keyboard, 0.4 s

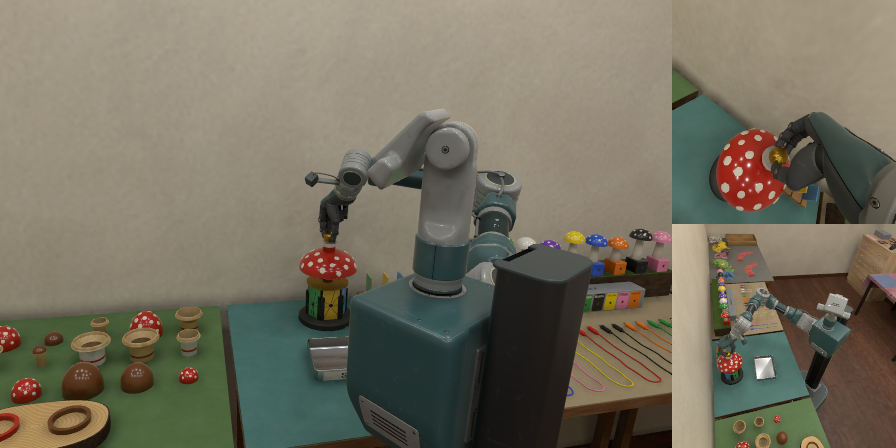R 3 412 1278, 0 100 0, -37 0 93, 21, tips 15 26 124, 24 63 125, 6 61 126, -10 41 58, -21 40 53. Base. Camera 653, 1 29 96, 100 -5 0

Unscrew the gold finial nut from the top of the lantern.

> r1 q41 x15 ring -1 1 -1 little 0 1 -2
